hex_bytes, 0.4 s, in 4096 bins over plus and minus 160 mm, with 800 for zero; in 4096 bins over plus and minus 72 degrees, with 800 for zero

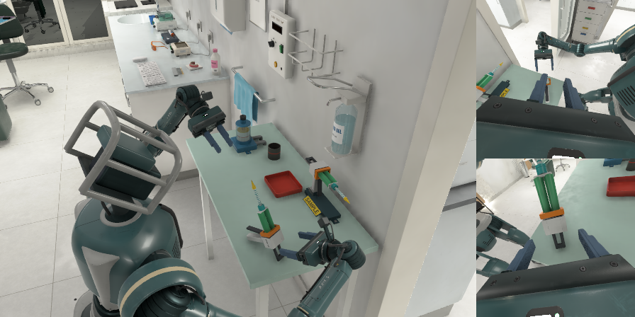R 148 896 842, -65 43 62, 69 0 72, 86. L -60 624 993, 55 50 -67, -82 18 -54, 32. Base. Camera 1000, -1 56 83, 100 3 0

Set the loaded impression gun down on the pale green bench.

done
